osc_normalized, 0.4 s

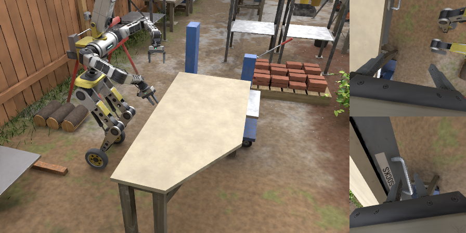R 469 -64 703, 58 0 -82, -82 0 -58, 30. L 394 214 912, 7 -21 -98, -100 0 -7, 110. Base. Camera 1097 -1768 1803, -22 80 -56, 96 27 1

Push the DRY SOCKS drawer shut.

[-0.073, -0.002, 0.090, 0.000, 0.000, 0.000, 0.46, 0.000, 0.000, 0.000, 0.000, 0.000, 0.000, -1.00, 0.000, 0.000, 0.000]
